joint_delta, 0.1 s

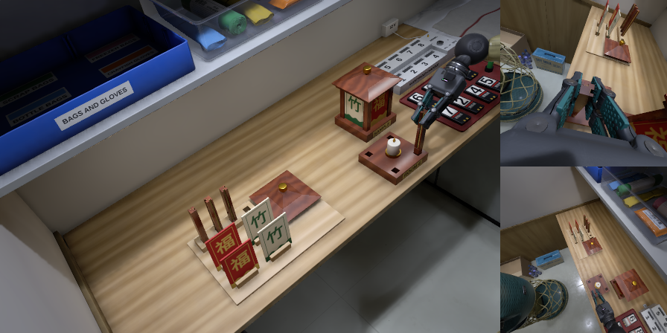R joints 92 74 90 118 135 56 -59, 626 -217 1075, 1 81 -59, 100 -1 0, 17. Torso joints 649. Camera 133 641 1901, 62 -34 -71, -61 -77 -17

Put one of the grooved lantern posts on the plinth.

R497500497500498496497483
